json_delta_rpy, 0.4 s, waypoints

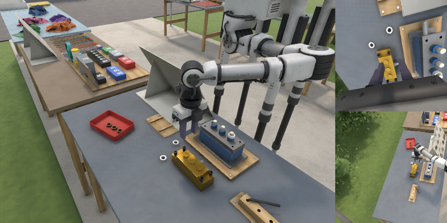R 634 165 132, -1 0 -100, -100 1 1, 38. Base. Camera 1037 599 639, -48 -66 -58, -81 58 0

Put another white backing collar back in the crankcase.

{"arm": {"position": {"x": 68.3, "y": -41.1, "z": -60.3}, "rotation": {"roll": 0.0, "pitch": -0.4, "yaw": 0.0}}, "base": {"forward": 0.0, "left": 0.1, "turn_left": 0.0}}
